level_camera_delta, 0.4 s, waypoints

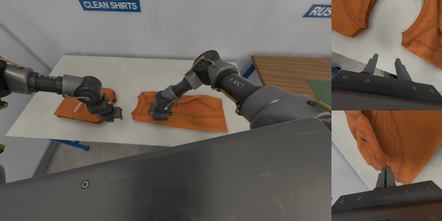R -89 691 378, -30 78 56, 7 60 -80, 3. L -291 624 282, -7 98 16, 99 5 10, 48. Base. Head -12 62. Camera 766, 0 88 47, 100 0 0

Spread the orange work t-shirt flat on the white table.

R500502496528503505497 L499500500500502500500 B500500499
